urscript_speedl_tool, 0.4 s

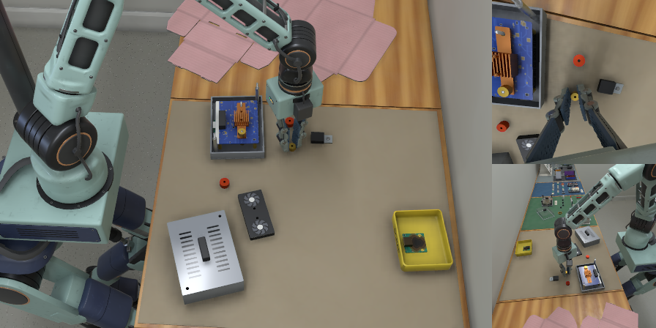R 83 1153 851, 0 100 0, 92 0 39, 16. Base. Camera 1176, -1 82 57, 100 1 0

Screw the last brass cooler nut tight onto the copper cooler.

speedl(in_tool([0.013, -0.007, -0.025, 0.00, 0.00, -0.04]), a=5)
rq_move(255)
set_base([0.000, 0.000, 0.000])
